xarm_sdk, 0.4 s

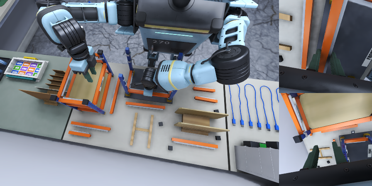R 405 -338 330, 21 0 -98, -98 -2 -21, 36. L 354 -80 87, -1 -1 -100, -100 -2 1, 25. Base. Camera 627 -52 834, -33 -11 -94, -18 98 -5
right.set_servo_cartesian([405.2, -337.6, 329.7, -168.0, 0.1, -89.1])
right.set_gripper_position(275)
left.set_servo_cartesian([353.6, -80.3, 87.1, 179.6, -0.4, -88.9])
left.set_gripper_position(194)
base.move(0.0, 0.0, 0.0)

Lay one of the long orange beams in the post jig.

right.set_servo_cartesian([405.2, -337.3, 329.7, -168.0, 0.1, -89.1])
left.set_servo_cartesian([354.0, -80.0, 70.7, 179.6, -0.4, -88.9])
left.set_gripper_position(0)
base.move(-0.1, -0.1, 0.0)
